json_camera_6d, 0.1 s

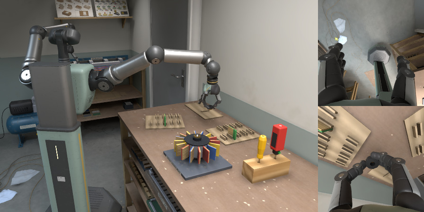R 307 -2 1521, 4 88 48, -89 -18 42, 25, tips 0 -19 144, 23 8 143, 0 24 147, -23 78 145. L -721 -344 2082, 1 93 36, 99 3 -11, 126, tips 0 76 145, 23 -74 147, 0 -74 147, -23 -74 147. Base. Camera 678, -1 -94 -35
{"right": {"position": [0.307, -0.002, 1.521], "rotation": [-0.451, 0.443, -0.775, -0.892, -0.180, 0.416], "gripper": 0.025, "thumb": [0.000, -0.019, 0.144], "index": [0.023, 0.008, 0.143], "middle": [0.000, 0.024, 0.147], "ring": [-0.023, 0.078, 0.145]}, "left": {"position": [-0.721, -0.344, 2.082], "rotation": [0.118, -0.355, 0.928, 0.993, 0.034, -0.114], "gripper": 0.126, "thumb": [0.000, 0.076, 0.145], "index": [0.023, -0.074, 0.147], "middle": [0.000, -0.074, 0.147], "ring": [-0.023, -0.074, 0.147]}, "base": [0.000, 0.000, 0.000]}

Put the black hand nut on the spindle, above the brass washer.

{"right": {"position": [0.286, 0.012, 1.464], "rotation": [-0.192, 0.472, -0.861, -0.981, -0.096, 0.166], "gripper": 0.010, "thumb": [0.000, -0.002, 0.137], "index": [0.023, 0.007, 0.143], "middle": [0.000, -0.003, 0.137], "ring": [-0.023, 0.079, 0.145]}, "left": {"position": [-0.721, -0.344, 2.082], "rotation": [0.118, -0.354, 0.928, 0.993, 0.035, -0.113], "gripper": 0.126, "thumb": [0.000, 0.076, 0.145], "index": [0.023, -0.074, 0.147], "middle": [0.000, -0.074, 0.147], "ring": [-0.023, -0.074, 0.147]}, "base": [0.000, 0.000, 0.000]}
